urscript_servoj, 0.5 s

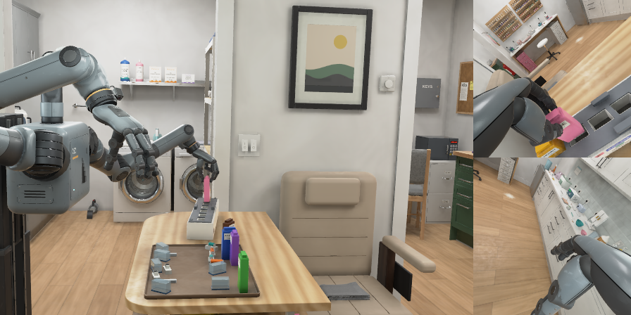R joints 93 145 -69 121 -81 81 -147, 349 -453 1261, 0 1 -100, 83 -56 0, 96, tips 17 -13 122, 29 106 123, 6 107 125, -18 107 121. L joints 13 59 30 75 65 -84 -28, 506 666 1044, 4 -2 -100, -100 8 -4, 18, tips 17 -29 124, 25 -63 124, 6 -63 124, -14 -43 56. Torso joints 697. Base. Camera 520 -1507 1424, 5 99 -13, 100 -5 3
servoj([1.6317, 2.5326, -1.2069, 2.1107, -1.4129, 1.4104, -2.5655]) # right
rq_move(0) # right
set_thumb([0.017, -0.013, 0.122]) # right
set_index([0.029, 0.106, 0.123]) # right
set_middle([0.006, 0.107, 0.125]) # right
set_ring([-0.018, 0.107, 0.121]) # right
servoj([0.2328, 1.0328, 0.5181, 1.3068, 1.1337, -1.4584, -0.4861]) # left
rq_move(207) # left
set_thumb([0.017, -0.029, 0.124]) # left
set_index([0.025, -0.063, 0.124]) # left
set_middle([0.006, -0.063, 0.124]) # left
set_ring([-0.014, -0.043, 0.056]) # left
set_torso([0.697])
set_base([0.000, 0.000, 0.0000])

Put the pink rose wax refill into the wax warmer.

servoj([0.1897, 0.9729, 0.5055, 1.3001, 1.1093, -1.3872, -0.5269]) # left
rq_move(246) # left
set_thumb([0.020, -0.053, 0.115]) # left
set_index([0.024, -0.050, 0.121]) # left
set_middle([0.006, -0.051, 0.119]) # left
set_ring([-0.013, -0.043, 0.056]) # left
set_base([0.000, 0.000, 0.0002])
